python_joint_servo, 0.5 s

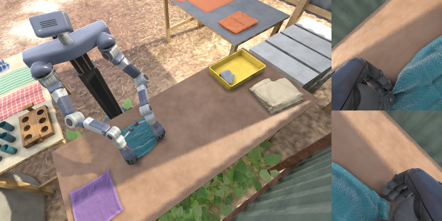R joints -4 55 -47 43 18 -56 34, 672 -1 831, -1 0 -100, 99 12 -1, 44, tips 15 18 124, 21 76 125, 4 76 125, -13 76 122, -28 79 110. L joints 32 42 -57 68 17 -58 27, 634 210 814, 3 0 -100, -100 -7 -2, 0, tips 16 -42 122, 21 -57 125, 4 -56 124, -13 -52 122, -27 -54 109. Torso joints 597. Base. Camera 1148 82 1959, -50 22 -84, 52 85 -9
right.servo_j([-0.067, 0.962, -0.828, 0.759, 0.309, -0.981, 0.589])
right.gripper.move(0.044)
right.move_thumb(0.015, 0.018, 0.124)
right.move_index(0.021, 0.076, 0.125)
right.move_middle(0.004, 0.076, 0.125)
right.move_ring(-0.013, 0.076, 0.122)
right.move_little(-0.028, 0.079, 0.110)
left.servo_j([0.557, 0.726, -0.989, 1.189, 0.303, -1.015, 0.476])
left.gripper.move(0.000)
left.move_thumb(0.016, -0.042, 0.122)
left.move_index(0.021, -0.057, 0.125)
left.move_middle(0.004, -0.056, 0.124)
left.move_ring(-0.013, -0.052, 0.122)
left.move_little(-0.027, -0.054, 0.109)
torso.move(0.597)
base.move(0.000, 0.000, 0.000)

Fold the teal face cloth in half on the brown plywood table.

right.servo_j([-0.083, 0.969, -0.825, 0.725, 0.301, -0.952, 0.605])
right.gripper.move(0.046)
right.move_thumb(0.015, 0.017, 0.124)
right.move_index(0.021, 0.078, 0.125)
right.move_middle(0.004, 0.078, 0.125)
right.move_ring(-0.013, 0.078, 0.122)
right.move_little(-0.028, 0.080, 0.110)
left.servo_j([0.556, 0.724, -0.991, 1.182, 0.304, -1.014, 0.476])
left.move_thumb(0.016, -0.049, 0.120)
left.move_index(0.020, -0.049, 0.122)
left.move_middle(0.004, -0.055, 0.124)
